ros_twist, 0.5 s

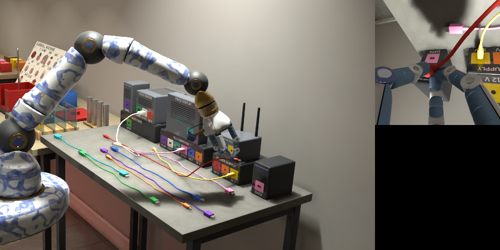R 607 -336 128, 35 -35 -87, 70 71 0, 4, tips 0 -20 145, 2 2 145, -7 1 147. Base. Camera -424 -1419 653, 59 75 -28, 80 -60 6

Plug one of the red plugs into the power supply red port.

twist: {linear: {x: -0.001, y: 0.121, z: -0.014}, angular: {x: -0.01, y: 0.00, z: 0.69}}
gripper: {position: 0.046}
thumb: {thumb_x: 0.000, thumb_y: 0.006, thumb_z: -0.004}
index: {index_x: -0.004, index_y: -0.002, index_z: -0.010}
middle: {middle_x: 0.004, middle_y: -0.002, middle_z: -0.010}
cmd_vel: {linear: {x: 0.000, y: 0.000}, angular: {z: 0.000}}
